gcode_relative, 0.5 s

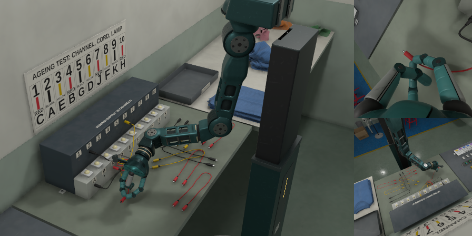R 326 336 856, 6 58 -81, 23 -80 -55, 14, tips 0 29 106, 7 4 148, -7 4 148. Base. Camera -469 1339 2009, 42 -73 -53, -86 -52 3

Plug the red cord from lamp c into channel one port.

G91 G1 X25.6 Y-6.5 Z59.9 A10.5 B6.1 C-33.8 S15.3
